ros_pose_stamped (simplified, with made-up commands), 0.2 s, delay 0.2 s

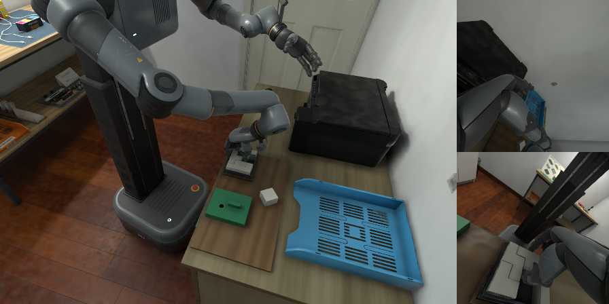R 444 -9 45, -2 -1 -100, -100 -3 2, 26, tips 17 16 124, 26 74 126, 6 44 75, -13 41 66. L 544 199 355, 45 -89 -10, -80 -45 41, 96, tips 17 13 122, 29 -106 123, 6 -107 125, -18 -107 121. Base. Camera 711 -608 718, -32 63 -71, 87 48 4
right_pose: {position: {x: 0.4441, y: -0.0095, z: 0.0448}, orientation: {x: 0.717, y: -0.697, z: -0.005, w: 0.011}}
right_gripper: {position: 0.0262}
right_thumb: {thumb_x: 0.0171, thumb_y: 0.0162, thumb_z: 0.1239}
right_index: {index_x: 0.0260, index_y: 0.0740, index_z: 0.1261}
right_middle: {middle_x: 0.0056, middle_y: 0.0436, middle_z: 0.0749}
right_ring: {ring_x: -0.0131, ring_y: 0.0406, ring_z: 0.0664}
left_pose: {position: {x: 0.5435, y: 0.1991, z: 0.3551}, orientation: {x: 0.698, y: -0.247, z: 0.488, w: 0.463}}
left_gripper: {position: 0.0960}
left_thumb: {thumb_x: 0.0168, thumb_y: 0.0126, thumb_z: 0.1220}
left_index: {index_x: 0.0291, index_y: -0.1059, index_z: 0.1235}
left_middle: {middle_x: 0.0056, middle_y: -0.1069, middle_z: 0.1246}
left_ring: {ring_x: -0.0180, ring_y: -0.1070, ring_z: 0.1210}
base: {forward: 0.0000, left: 0.0000, turn_left: 0.000}

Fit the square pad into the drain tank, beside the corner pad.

right_pose: {position: {x: 0.4441, y: -0.0094, z: 0.0448}, orientation: {x: 0.717, y: -0.697, z: -0.005, w: 0.011}}
right_gripper: {position: 0.0348}
right_thumb: {thumb_x: 0.0169, thumb_y: 0.0119, thumb_z: 0.1239}
right_index: {index_x: 0.0261, index_y: 0.0807, index_z: 0.1251}
right_middle: {middle_x: 0.0056, middle_y: 0.0436, middle_z: 0.0750}
right_ring: {ring_x: -0.0134, ring_y: 0.0408, ring_z: 0.0659}
left_pose: {position: {x: 0.5434, y: 0.1989, z: 0.3552}, orientation: {x: 0.698, y: -0.247, z: 0.488, w: 0.463}}
